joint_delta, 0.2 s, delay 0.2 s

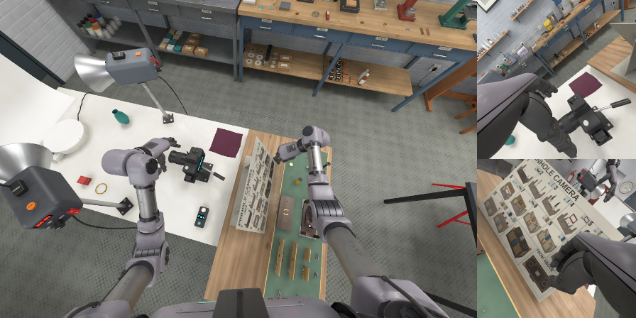R joints 27 11 66 51 -100 -97, 499 -245 149, -1 8 -100, -14 99 8, 15, tips 15 32 124, 22 62 126, 5 62 125, -11 40 66, -27 37 59. L joints 8 10 122 21 -94 -10, 480 270 319, 0 0 -100, -94 34 0, 96, tips 15 12 123, 26 -105 124, 5 -106 125, -16 -106 122, -40 -102 103. Torso joints 732. Base. Head -3 69. Camera 216 -3 939, 36 -2 -93, -5 -100 0

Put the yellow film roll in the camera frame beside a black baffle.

R500500500500500500536t499464501i503537501m500480461r500500500l500500499 B500500500
